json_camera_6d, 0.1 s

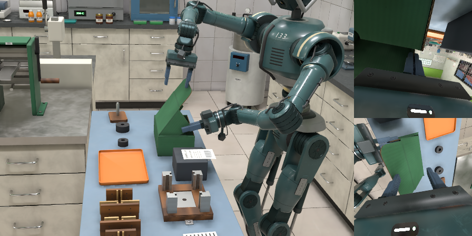R -2 -134 1775, -19 91 36, -97 -13 -19, 70. L 29 41 1758, -97 26 0, 9 35 -93, 2. Base. Camera 1656, 4 -93 -37
{"right": {"position": [-0.002, -0.134, 1.775], "rotation": [0.124, 0.385, -0.914, -0.973, -0.131, -0.188], "gripper": 0.070}, "left": {"position": [0.029, 0.041, 1.758], "rotation": [0.244, 0.900, 0.362, 0.095, 0.349, -0.932], "gripper": 0.002}, "base": [0.000, 0.000, 0.000]}

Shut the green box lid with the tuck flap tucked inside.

{"right": {"position": [0.019, -0.119, 1.783], "rotation": [0.116, 0.378, -0.918, -0.973, -0.144, -0.182], "gripper": 0.070}, "left": {"position": [0.027, 0.045, 1.756], "rotation": [0.256, 0.900, 0.352, 0.111, 0.334, -0.936], "gripper": 0.000}, "base": [0.000, 0.000, 0.000]}
